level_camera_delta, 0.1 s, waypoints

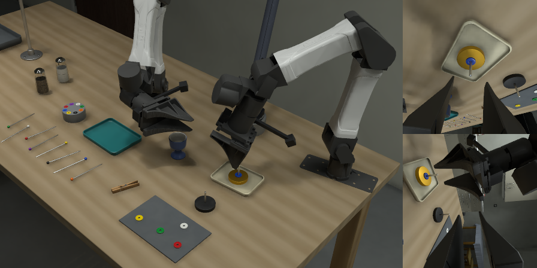R -24 745 1078, 69 12 -71, 12 -99 -5, 30. L 103 821 1027, -37 93 7, -29 -5 -95, 49. Camera 1687, 1 59 81, 100 -1 0

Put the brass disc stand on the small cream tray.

R500500500 L498440500500500501505
